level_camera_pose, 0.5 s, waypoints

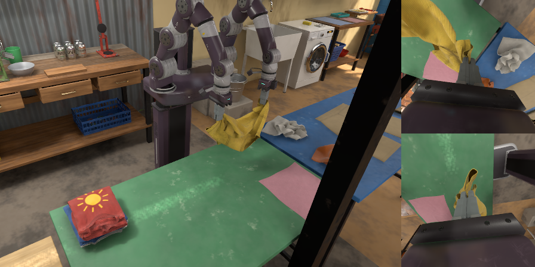R 115 619 1091, 0 100 1, -60 -1 80, 5. L 345 618 1265, 1 100 -1, 55 0 83, 3. Base. Camera 1709, 3 55 84, 100 -6 0
R529655523500600501440499580005 L586654566501600499555500583003 B500500500

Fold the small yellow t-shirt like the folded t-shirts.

R529652523500600501440499580002 L586651566501600499555500583000
